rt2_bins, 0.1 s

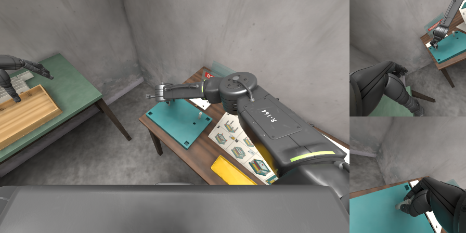R 592 38 78, 2 -3 -100, 98 -21 3, 3, tips 12 27 105, 13 48 106, 6 37 54, -9 36 48, -18 35 44. L 393 411 391, 0 0 -100, -91 43 0, 81, tips 13 10 103, 18 -89 104, 3 -90 105, -11 -90 102, -24 -88 86. Base. Head 0 58. Camera 122 3 668, 52 0 -85, 0 -100 0

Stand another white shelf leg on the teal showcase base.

0 128 128 128 128 128 128 241 128 128 128 128 128 128 128 128 128 128 128 128 128 128 128 128 128 128 128 128 128 0 128 128 128 128 128 128 128 128 128 128 128 128 128 128 128 128 128 128 128 128
